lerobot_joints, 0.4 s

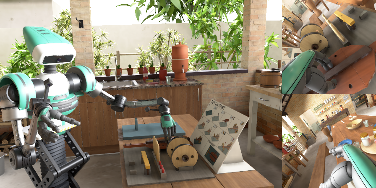R joints 16 7 9 137 -12 -75 86, 523 -327 351, 91 23 -34, 27 -96 8, 96, tips 15 -12 123, 21 106 124, 4 106 125, -13 107 122, -28 104 102. L joints 27 47 -10 82 75 -73 -52, 530 364 69, 4 3 -100, -64 77 0, 32, tips 15 -23 124, 24 -70 125, 6 -71 125, -10 -40 66, -22 -39 59. Torso joints 286. Base. Camera 1150 -837 603, -54 82 -19, 84 54 -4
{"right_j1.pos": 16.3, "right_j2.pos": 7.3, "right_j3.pos": 9.3, "right_j4.pos": 137.1, "right_j5.pos": -12.0, "right_j6.pos": -74.8, "right_j7.pos": 85.5, "right_grip.pos": 100, "right_thumb_x.pos": 15.0, "right_thumb_y.pos": -12.1, "right_thumb_z.pos": 123.1, "right_index_x.pos": 21.1, "right_index_y.pos": 105.7, "right_index_z.pos": 124.2, "right_middle_x.pos": 4.0, "right_middle_y.pos": 106.3, "right_middle_z.pos": 125.3, "right_ring_x.pos": -12.5, "right_ring_y.pos": 106.7, "right_ring_z.pos": 121.6, "right_little_x.pos": -28.1, "right_little_y.pos": 104.4, "right_little_z.pos": 102.2, "left_j1.pos": 27.2, "left_j2.pos": 47.0, "left_j3.pos": -10.3, "left_j4.pos": 81.9, "left_j5.pos": 74.6, "left_j6.pos": -73.1, "left_j7.pos": -52.0, "left_grip.pos": 33, "left_thumb_x.pos": 15.2, "left_thumb_y.pos": -23.2, "left_thumb_z.pos": 124.0, "left_index_x.pos": 24.2, "left_index_y.pos": -69.8, "left_index_z.pos": 125.4, "left_middle_x.pos": 5.9, "left_middle_y.pos": -70.7, "left_middle_z.pos": 125.1, "left_ring_x.pos": -10.1, "left_ring_y.pos": -40.4, "left_ring_z.pos": 65.9, "left_little_x.pos": -21.6, "left_little_y.pos": -39.1, "left_little_z.pos": 59.5, "t1.pos": 285.6, "forward.pos": 0.0, "left.pos": 0.0, "turn_left.pos": 0.0}

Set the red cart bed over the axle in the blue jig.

{"right_j1.pos": 16.4, "right_j2.pos": 7.3, "right_j3.pos": 9.2, "right_j4.pos": 137.1, "right_j5.pos": -12.1, "right_j6.pos": -74.8, "right_j7.pos": 85.5, "right_grip.pos": 100, "right_thumb_x.pos": 14.9, "right_thumb_y.pos": -12.0, "right_thumb_z.pos": 123.1, "right_index_x.pos": 21.1, "right_index_y.pos": 105.6, "right_index_z.pos": 124.3, "right_middle_x.pos": 3.9, "right_middle_y.pos": 106.3, "right_middle_z.pos": 125.3, "right_ring_x.pos": -12.6, "right_ring_y.pos": 106.7, "right_ring_z.pos": 121.6, "right_little_x.pos": -28.1, "right_little_y.pos": 104.3, "right_little_z.pos": 102.2, "left_j1.pos": 27.3, "left_j2.pos": 46.9, "left_j3.pos": -10.3, "left_j4.pos": 81.8, "left_j5.pos": 74.6, "left_j6.pos": -73.1, "left_j7.pos": -52.1, "left_grip.pos": 21, "left_thumb_x.pos": 15.3, "left_thumb_y.pos": -28.7, "left_thumb_z.pos": 124.0, "left_index_x.pos": 23.6, "left_index_y.pos": -61.7, "left_index_z.pos": 125.5, "left_middle_x.pos": 5.9, "left_middle_y.pos": -62.3, "left_middle_z.pos": 125.1, "left_ring_x.pos": -10.1, "left_ring_y.pos": -40.4, "left_ring_z.pos": 65.6, "left_little_x.pos": -21.3, "left_little_y.pos": -39.1, "left_little_z.pos": 59.5, "t1.pos": 285.6, "forward.pos": 0.0, "left.pos": 0.0, "turn_left.pos": 0.0}
